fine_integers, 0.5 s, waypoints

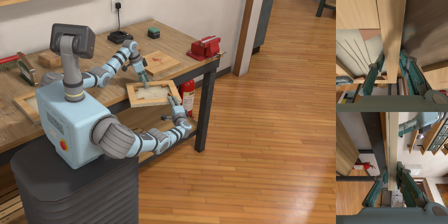R 605 108 10, 50 86 0, 0 0 100, 20. L 597 312 26, 29 -18 -94, 51 86 0, 39. Camera -447 -918 1005, 57 57 -59, 73 -68 5
60491,10752,981,5199,19260,19243,1953,59696,31234,2590,7331,27038,-1334,3894

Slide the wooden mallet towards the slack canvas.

60470,10753,1058,5160,19294,19213,143,59702,31210,2860,7307,27043,-1368,7169
